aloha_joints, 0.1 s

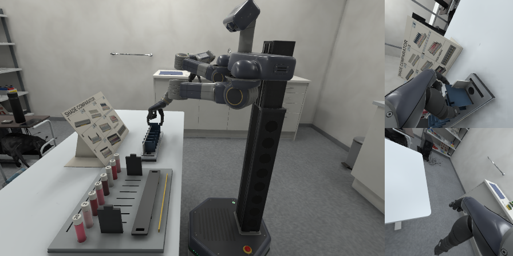R joints 40 103 85 87 -65 -93 -84, 222 -672 265, 0 0 -100, 77 -64 0, 96, tips 15 -12 123, 21 106 124, 4 106 125, -13 107 122, -28 104 102. L joints -40 84 -101 39 53 -94 74, 473 -188 99, 0 42 -91, -100 -1 0, 39, tips 15 -10 125, 15 -83 126, 6 -45 63, -10 -43 56, -22 -41 51. Torso joints 513. Base. Camera 288 955 550, -3 -92 -38, -100 2 4
[-0.700, 1.464, -1.755, 0.680, 0.929, -1.644, 1.291, 0.41, 0.015, -0.010, 0.125, 0.015, -0.083, 0.126, 0.006, -0.045, 0.063, -0.010, -0.043, 0.056, -0.022, -0.041, 0.051, 0.690, 1.790, 1.479, 1.510, -1.134, -1.624, -1.469, 1.00, 0.015, -0.012, 0.123, 0.021, 0.106, 0.124, 0.004, 0.106, 0.125, -0.013, 0.107, 0.122, -0.028, 0.104, 0.102, 0.513, 0.000, 0.000, 0.000]

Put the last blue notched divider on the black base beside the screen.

[-0.702, 1.459, -1.780, 0.676, 0.947, -1.628, 1.302, 0.25, 0.016, -0.030, 0.123, 0.017, -0.064, 0.124, 0.006, -0.045, 0.063, -0.010, -0.042, 0.056, -0.021, -0.041, 0.051, 0.690, 1.786, 1.482, 1.513, -1.131, -1.621, -1.472, 1.00, 0.015, -0.012, 0.123, 0.021, 0.106, 0.124, 0.004, 0.106, 0.125, -0.013, 0.107, 0.122, -0.028, 0.104, 0.102, 0.516, 0.000, 0.000, 0.000]
